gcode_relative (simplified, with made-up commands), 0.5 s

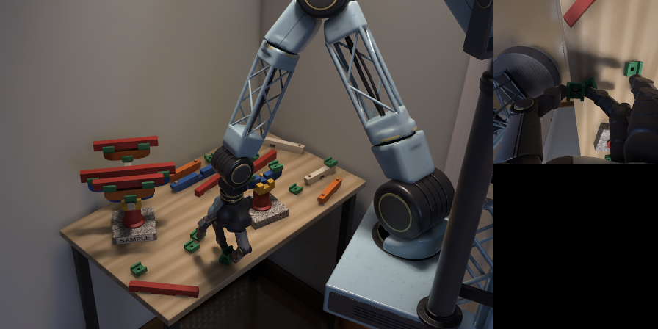R 499 47 82, 3 -1 -100, 90 -44 3, 26, tips 0 -26 175, 30 102 173, 0 23 177, -30 100 173. Camera -102 1186 1226, 36 -74 -56, -89 -45 1

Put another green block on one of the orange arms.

G91 G1 X-24.3 Y-48.9 Z7.5 A0.1 B0.3 C-34.6 S11.5
M100 (index) 0.0 -2.4 1.0
M100 (ring) 0.0 -2.0 1.5
